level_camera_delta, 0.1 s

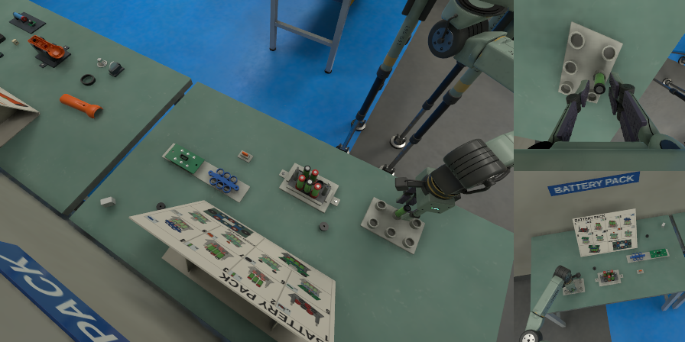R 375 686 226, -1 100 0, 21 0 98, 33. Base. Camera 757, -2 90 44, 100 3 0

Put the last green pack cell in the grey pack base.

R500500500499500499467
